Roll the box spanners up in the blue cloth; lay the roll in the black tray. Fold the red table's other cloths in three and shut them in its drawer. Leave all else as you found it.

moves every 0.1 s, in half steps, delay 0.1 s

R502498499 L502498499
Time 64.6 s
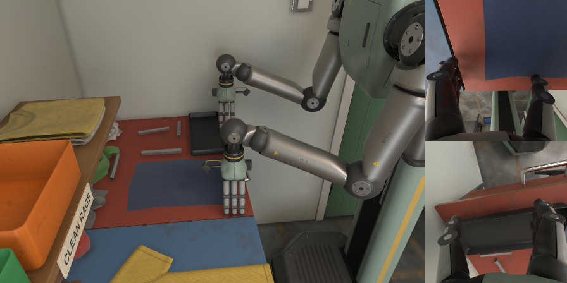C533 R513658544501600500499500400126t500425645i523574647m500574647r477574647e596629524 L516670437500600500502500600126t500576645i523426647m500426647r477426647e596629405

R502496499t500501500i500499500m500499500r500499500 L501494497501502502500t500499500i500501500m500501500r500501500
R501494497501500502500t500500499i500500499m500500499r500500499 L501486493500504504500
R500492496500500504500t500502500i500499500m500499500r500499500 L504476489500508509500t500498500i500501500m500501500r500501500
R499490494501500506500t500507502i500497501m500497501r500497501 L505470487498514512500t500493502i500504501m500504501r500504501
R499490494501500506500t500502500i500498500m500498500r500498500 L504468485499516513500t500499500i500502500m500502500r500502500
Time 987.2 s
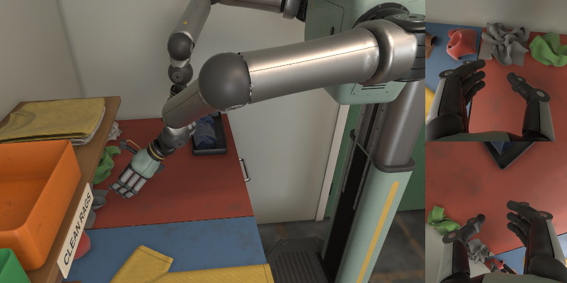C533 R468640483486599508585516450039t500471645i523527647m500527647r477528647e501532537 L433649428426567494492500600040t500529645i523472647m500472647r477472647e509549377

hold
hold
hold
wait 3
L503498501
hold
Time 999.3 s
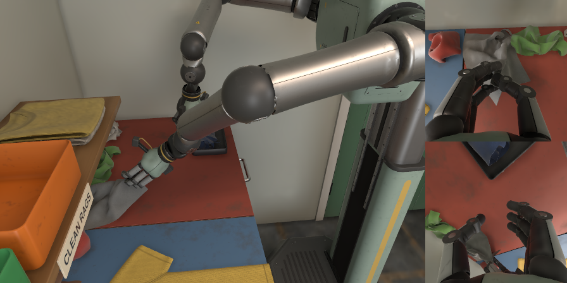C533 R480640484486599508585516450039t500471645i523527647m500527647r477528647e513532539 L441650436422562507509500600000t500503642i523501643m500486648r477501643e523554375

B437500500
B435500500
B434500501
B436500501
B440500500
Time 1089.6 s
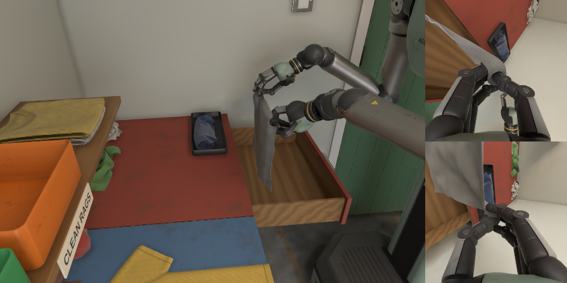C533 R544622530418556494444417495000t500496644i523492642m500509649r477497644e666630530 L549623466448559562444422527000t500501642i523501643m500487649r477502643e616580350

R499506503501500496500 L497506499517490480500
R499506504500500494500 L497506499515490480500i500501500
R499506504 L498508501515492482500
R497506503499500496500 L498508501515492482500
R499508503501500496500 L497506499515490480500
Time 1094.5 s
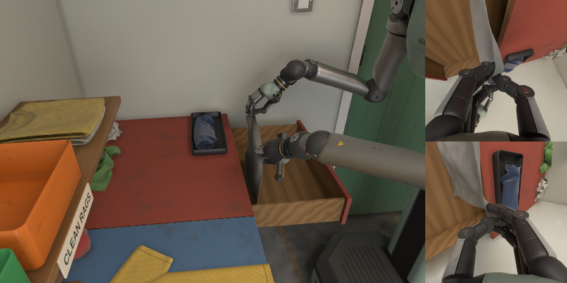C533 R538647534431572495428430495000t500496644i523492642m500509650r477497644e662628540 L542652466464561571408463485000t500501642i523501643m500487649r477502643e617593361

R519512500501500497500 L521514501497500499500
R519514500501500497500 L523516501496500499500
R518514503 L521516501496500499500
R518512503499500498500 L521516501
R520512502 L520514502497500499500
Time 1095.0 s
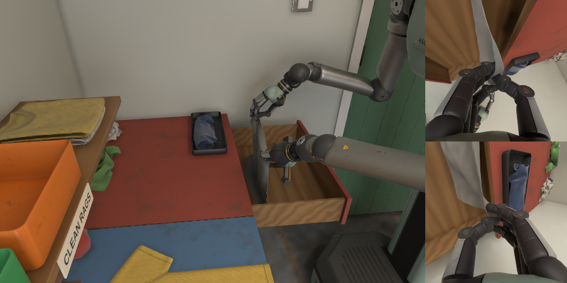C533 R543651534432573495427432494000t500496644i523492642m500509650r477497644e667628541 L547657467464563569408463486000t500501642i523501643m500487649r477502643e619595360

R519514500499500498500 L521514501496502499500
R517514501501500497500 L521514501
R519514500 L520516502497500499500
R519514500499500498500 L520516502496500499500
R518512503499500498500 L521516501
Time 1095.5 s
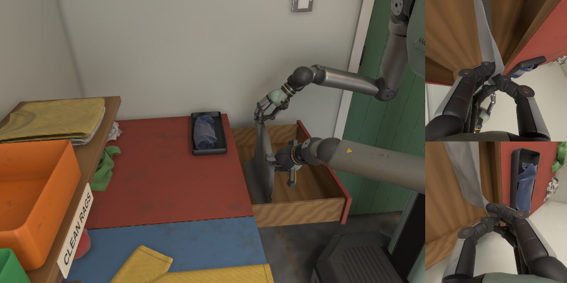C533 R548655534433575495426433494000t500496644i523492642m500509650r477497644e672628542 L552661467466565567408464488000t500501642i523502643m500487649r477502643e621597360

R518514503 L521516501496502499500
R519514500501500497500 L521516501
R519514500 L520514502497500499500
R518512503 L519516500497500499500
R517512501499500498500 L517514501496500501500
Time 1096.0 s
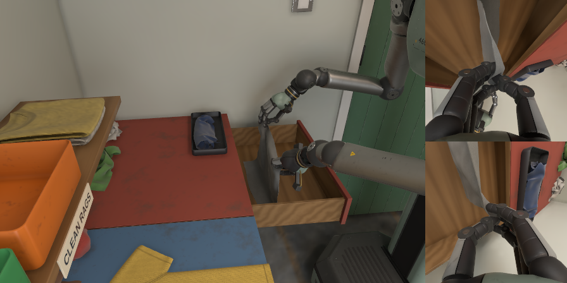C533 R553660535435576496424435494000t500496644i523492642m500509650r477497644e678627542 L558667468467568565407464490000t500501642i523502643m500487649r477502643e623599360

R515512501 L517512501496500501500
R513510502 L515510501
R511506501 L513508500497502499500
L508504499
R504500499 L503500501500500500500
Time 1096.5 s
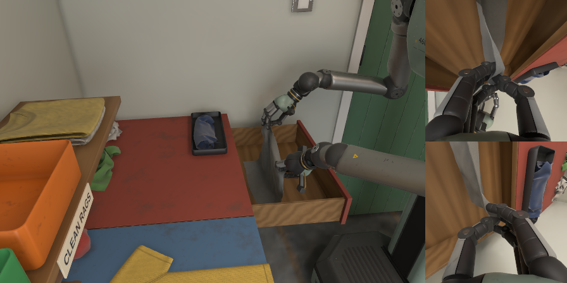C533 R555662535436576495424435495000t500496644i523492642m500509650r477497644e680626542 L561669468467570564407464492000t500501642i523502643m500487649r477502643e623600360

hold
L502498499
hold
hold
hold
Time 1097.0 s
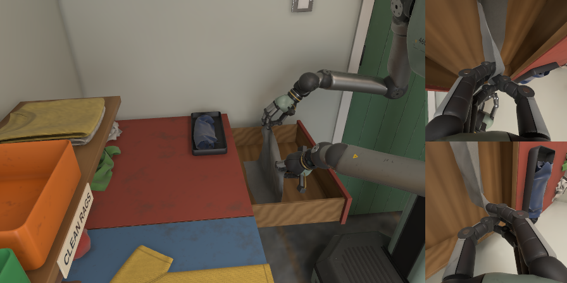C533 R556662535436576495424435495000t500496644i523492642m500509650r477497644e681626543 L561669468467569564407464491000t500501642i523502643m500487649r477502643e623600360

R498502501 L497502499
R492506501 L494506500498498501500
R489508499 L489508499494498502500
R487510498 L487508500494498502500
R485512499 L487510498495498504500
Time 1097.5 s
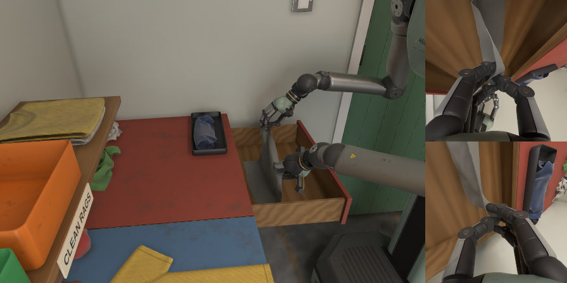C533 R554664535436576495424436495000t500496644i523492642m500509650r477497644e679626543 L559671468466571562407463491000t500501642i523502643m500487649r477502643e623600362

R483512499 L485512499493498504500
R483514499 L483512499493498504500
R483514499 L483512499492496502500
R482514497 L484514497492496502500
R484514497 L485512499493498504500
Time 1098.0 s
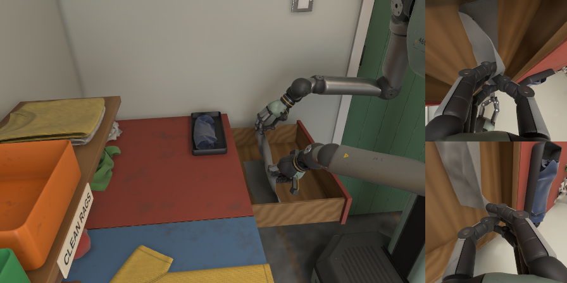C533 R548668535436576495424436494000t500496644i523492642m500509650r477497644e675627543 L554675468463573557409460491000t500501642i523502643m500487649r477502643e621601365

R484514497 L485512499493498504500
R483512499502498499500 L483512499492498502500
R483514499 L483514499492498502500
R483516499 L483514499493496504500
R482514497 L485514499493496504500
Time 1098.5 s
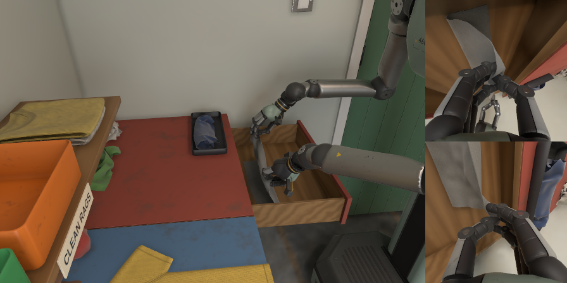C533 R543673534436577495424436493000t500496644i523492642m500509650r477497644e669627544 L548680468459576550410456492000t500501642i523502643m500487649r477502643e618601370

R485514499 L487512498492498502500
R487516498 L485512499490498503500
R487518498 L485514499489498504500
R485518499 L485514499487498504500
R485516499 L485514499487498504500
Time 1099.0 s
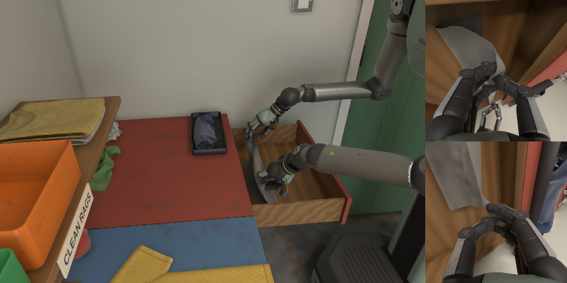C533 R538679534436577495423436493000t500496644i523492642m500509650r477497644e665628544 L544684467456579542412453495000t500501642i523502643m500487649r477502643e615601376

R487516498 L487514500489500504500
R487518498 L487516498489500504500
R487516498 L485516499489498504500
R487514498 L485514499489498504500
R487514498 L487512500489498504500
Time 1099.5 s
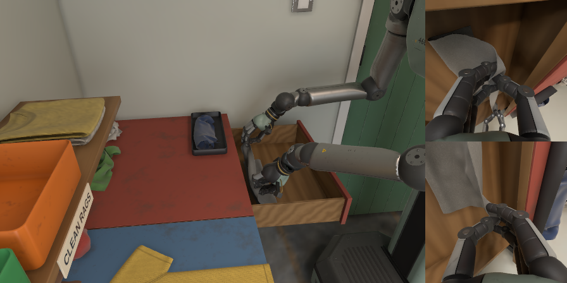C533 R534683533436577495423436493000t500496644i523492642m500509650r477497644e661628543 L540689467453581534413450499000t500501642i523502643m500487649r477502643e613602381

R489514497 L489510497489498504500
R491512499 L491508497490498503500
R496508499 L493508498
R497502499 L497504499498500501500
hold
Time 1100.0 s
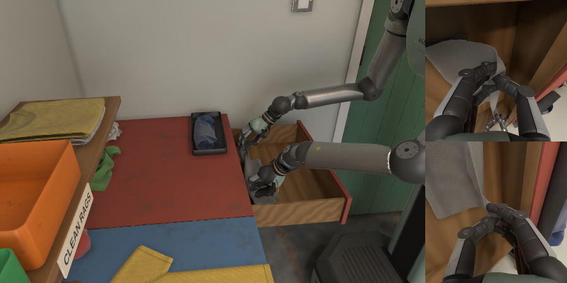C533 R531687533436577495424436493000t500496644i523492643m500509650r477497644e658628543 L537692467451583527414448502000t500501642i523502643m500487649r477502643e611601387

hold
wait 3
R506492500 L508494499502500499500
R511488501 L512490498504500499500
R515484501 L515486499508500498500
R519480500 L516484499510502497500
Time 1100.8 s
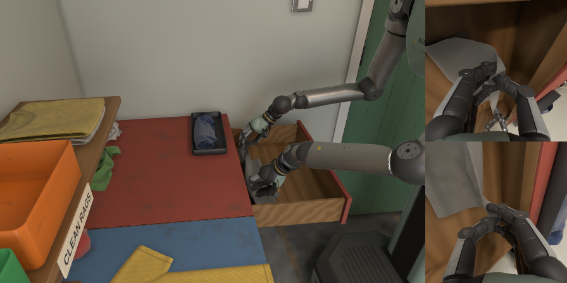C533 R532686533436577495424436493000t500496644i523492643m500509650r477497644e658628543 L538691467451583528414449501000t500501642i523502643m500487649r477502643e611601385

R521478500497502499500 L519482500511502496500
R521476500 L521480500513502496500
R521476500500500500500 L523480499514502498500
R521476501 L523480499514502498500
R521476501 L521480500513502496500
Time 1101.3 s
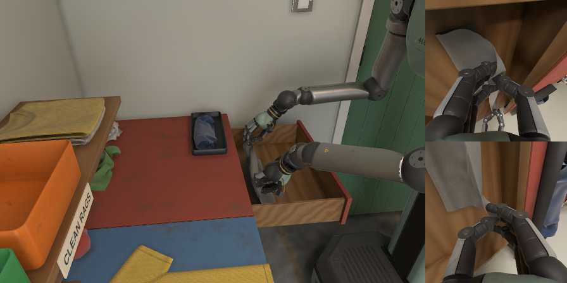C533 R537680534436577495423436495000t500496644i523492643m500509650r477497644e664628543 L543686467454581538412452497000t500501642i523502643m500487649r477502643e614602378

R521476501 L521480501513502496500
R523476501 L523482501513502496500
R523478501 L523480501513502496500
R525480500 L525482498511502496500
R528482501 L527486500510502497500
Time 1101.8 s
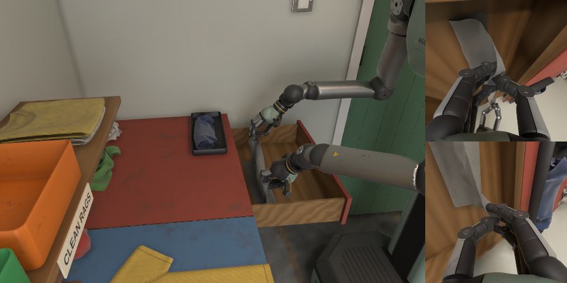C533 R543674534436577495423436494000t500496644i523492643m500509650r477497644e670627543 L549680468458577549410456493000t500501642i523502643m500487649r477502643e618602370

R528482501 L527490500508502498500
R525482500 L526488502510504497500
R526484502 L526488502510504497500
R528486501 L528490501509504495500e505494484
R530484501 L528490501509504495500
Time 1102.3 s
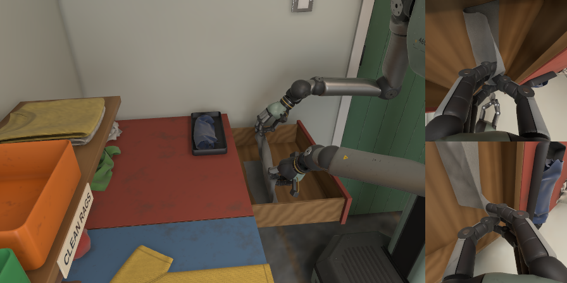C533 R550670535436577495423436494000t500496644i523492643m500509650r477497644e676627543 L555678468462574555409459492000t500501642i523502643m500487649r477502643e621602366

R528482501 L525488500508502498500
R525486500 L525490500508502498500
R521488501 L523492499508504498500
R519488500 L520492502508502498500
R515490501 L515494501506502498500
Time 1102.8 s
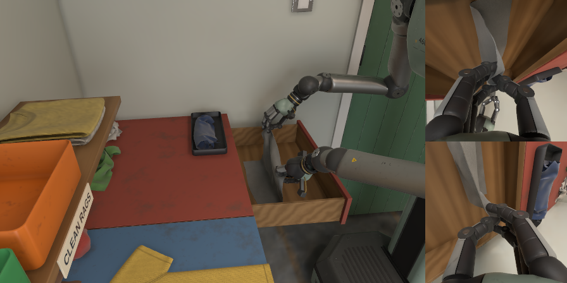C533 R557666535436577495423436495000t500496644i523492643m500509650r477497644e682626543 L562675469466571562408463491000t500501642i523502643m500487649r477502643e624601362

R509494501 L510496499
hold
hold
hold
hold
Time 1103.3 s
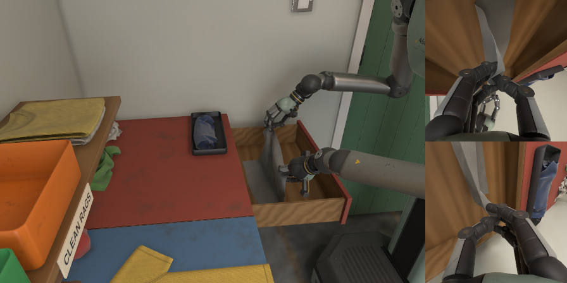C533 R558665536436577495423436495000t500496644i523492643m500509650r477497644e683625543 L564675469467569564407464491000t500501642i523502643m500487649r477502643e625601361

hold
R499502498 L498502501498500501500
R495506497 L494506500496498501500
R489510499 L489508499494498502500
R487512500 L487510498492500502500
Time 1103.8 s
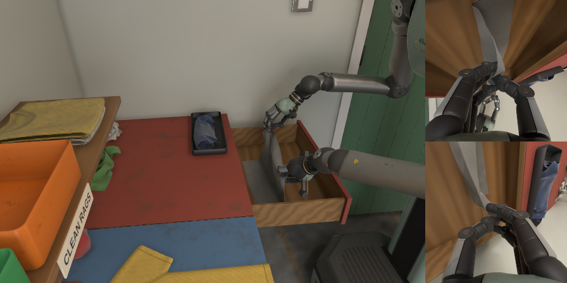C533 R557666535436577495423436495000t500496644i523492643m500509650r477497644e683626543 L563676469466570562407463491000t500501642i523502643m500487649r477502643e624601362

R485514499 L485512499492500502500
R485514499 L485512501492498502500
R485514499 L485512499490498503500
R484516497501500502500 L484512497490498503500
R482514497 L483514499492498502500
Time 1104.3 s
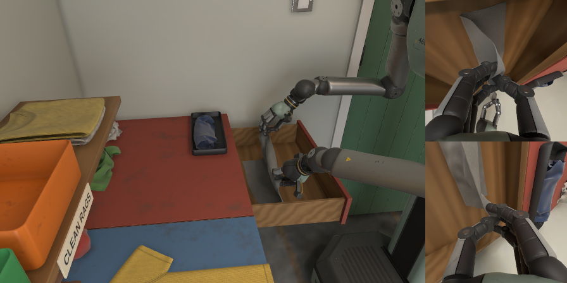C533 R553671535436577495423436494000t500496644i523492643m500509650r477497644e679626543 L558679468464574556408461494000t500501642i523502643m500487649r477502643e622602365

R482514497 L483514499490498503500
R485516499 L483512499490498503500
R485516499 L483512499493498504500
R482514497 L484514497491498505500
R482516497 L485514499490500503500
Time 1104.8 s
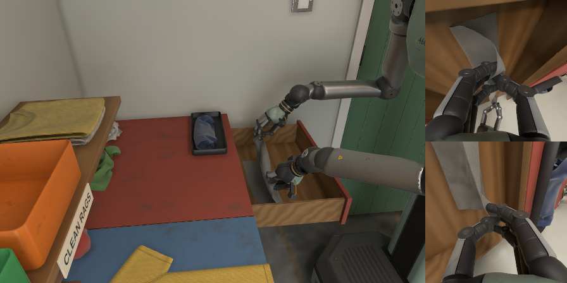C533 R548675535436577495424436494000t500496644i523492643m500509650r477497644e675627544 L553684468461577550410457495000t500501642i523502643m500487649r477502643e619602370

R483516499 L483514499490500501500
R485516499 L483514499488500502500
R485516499 L484512501486500502500
R484514497499500498500 L483512499484500501500
R484514497 L485512499481500500500
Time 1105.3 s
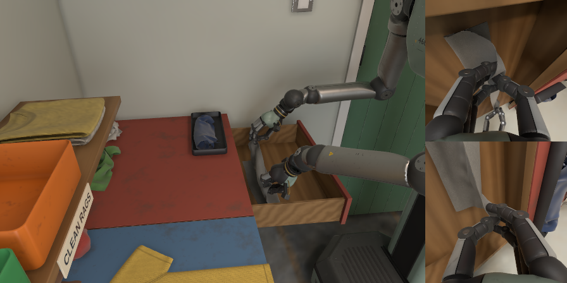C533 R543680534436577495424436494000t500496644i523492643m500509650r477497644e670628543 L548688468460582541410456500000t500501642i523502643m500487649r477502643e615602376

R485516499 L485512501483500499500
R483516499 L484512501484500501500
R485516499501500497500 L483512499484500501500
R484514497 L485512499484502501500
R484514497 L483512499482500502500
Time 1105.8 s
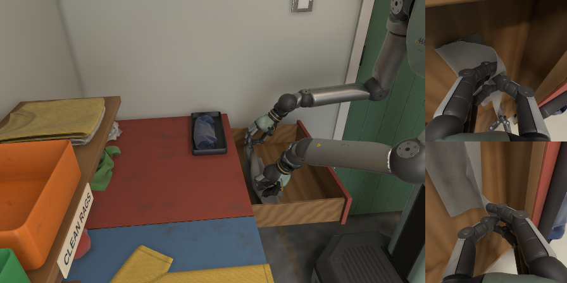C533 R538685534438578495422437494000t500496644i523492643m500509650r477497644e664628543 L543692468460587528410456508000t500501642i523502643m500487649r477502643e610601386

R485514499 L485512499484500501500
R487514500499500498500 L487510500485500501500
R491510499 L489508499487500500500
R493506498 L493504498492500501500
L497502497
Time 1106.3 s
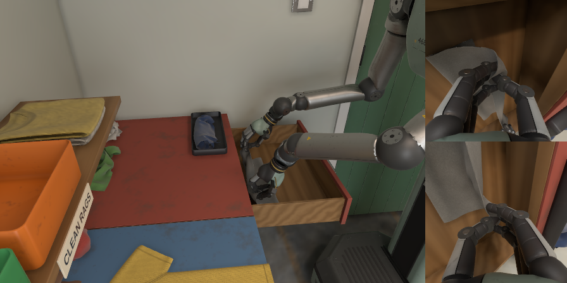C533 R534690534438579495422438495000t500496644i523492643m500509650r477497644e658628542 L539696468459590516411457514000t500501642i523502643m500487649r477502643e607599397

R499498498 L499498498498500501500
hold
hold
hold
R506500498 L506500498498504501500
R508502499 L510500497496508499500
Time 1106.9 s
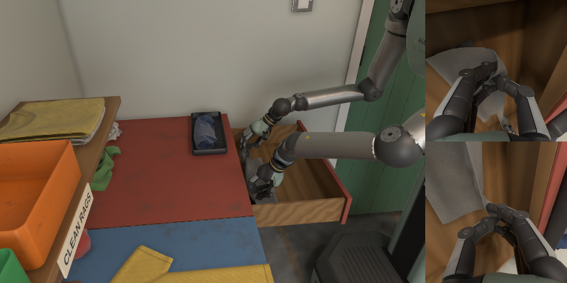C533 R533690533438579495422438495000t500496644i523492643m500509650r477497644e658628542 L539696468459590515411457515000t500501642i523502643m500487649r477502643e606599398

R512502498 L511500494492514501500
R513504500501500502500 L513500494490520501500
R515506499 L515500495487522500500
R515506499501500502500 L517500494485522501500
R515504499 L515500495485522501500
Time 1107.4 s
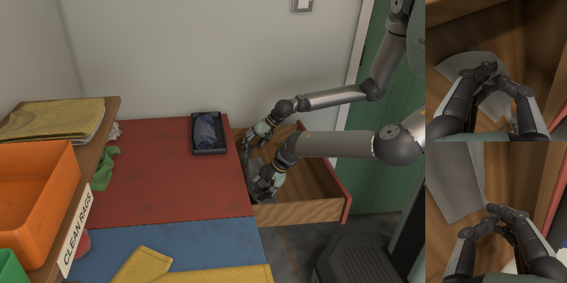C533 R536692533438578495422437495000t500496644i523493643m500509650r477497644e661628542 L542697467461591513415459533000t500501642i523502643m500487649r477502643e605597397

R516506499501500502500 L515502495485522501500
R516506499 L515502495487522500500
R517506501501500502500 L517502494485524501500
R515506501 L517500494485524501500
R515508501 L515502495487524500500
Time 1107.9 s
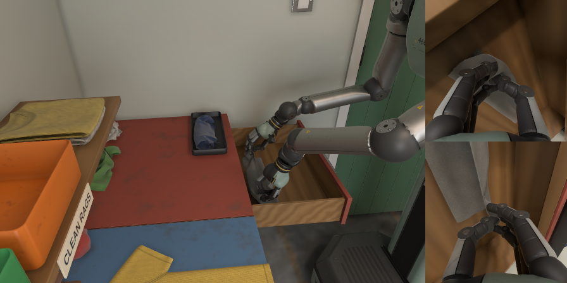C533 R540693533437577495423436494000t500496644i523493643m500509650r477497644e664628542 L545698466463592510424464554000t500501642i523502643m500487649r477502643e603595398

R515508499501500502500 L515504495489522499500
R515508499 L513504496489522497500
R515508499501500502500 L513504494487524498500
R515508501 L513504494487524498500
R515508501501500502500 L515506495489524497500
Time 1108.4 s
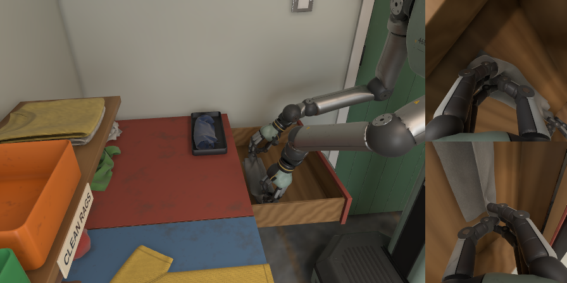C533 R543696533436576495424435494000t500496644i523494643m500509650r477497644e668628542 L549699466466594507438472573000t500501642i523502643m500487649r477502643e601593400

R515506499 L513504496489524497500
R516508499 L513504496489524497500
R515508499501500502500 L513504496489522497500
R515508499 L515506495489524497500
R515508499501498502500 L513504496489524497500
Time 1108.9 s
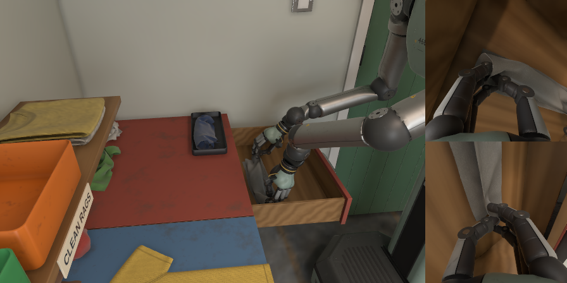C533 R547699534434575496425434495000t500496644i523494643m500509650r477497644e672628542 L553701465470595504458483589000t500501642i523502643m500487649r477502643e600590403

R515508499 L513504496489522497500
R513506500501500502500 L511504494489520497500
R510504499 L509502495491516499500
R508502499 L507502496494510500500
R504500501 L507502496497506499500
